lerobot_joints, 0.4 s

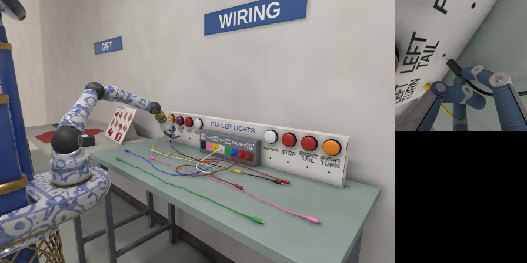R joints -43 54 -60 89 79 36 135, 729 47 58, 61 -1 -79, -79 4 -61, 12, tips 0 26 111, 11 3 144, -5 0 142. Torso joints 500. Base. Camera -343 -999 426, 76 61 -22, 62 -78 -1
{"j1.pos": -42.5, "j2.pos": 54.4, "j3.pos": -60.2, "j4.pos": 88.9, "j5.pos": 78.9, "j6.pos": 35.6, "j7.pos": 135.5, "grip.pos": 9, "thumb_x.pos": 0.0, "thumb_y.pos": 25.8, "thumb_z.pos": 111.4, "index_x.pos": 11.1, "index_y.pos": 2.8, "index_z.pos": 144.3, "middle_x.pos": -4.8, "middle_y.pos": 0.1, "middle_z.pos": 142.0, "t1.pos": 500.4, "forward.pos": 0.0, "left.pos": 0.0, "turn_left.pos": 0.0}

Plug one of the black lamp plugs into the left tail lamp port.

{"j1.pos": -41.1, "j2.pos": 56.0, "j3.pos": -59.8, "j4.pos": 85.9, "j5.pos": 78.5, "j6.pos": 36.2, "j7.pos": 137.0, "grip.pos": 0, "thumb_x.pos": 0.0, "thumb_y.pos": 25.7, "thumb_z.pos": 111.5, "index_x.pos": -2.5, "index_y.pos": 1.5, "index_z.pos": 137.4, "middle_x.pos": 6.3, "middle_y.pos": -0.9, "middle_z.pos": 135.9, "t1.pos": 500.4, "forward.pos": 0.0, "left.pos": 0.0, "turn_left.pos": 0.0}
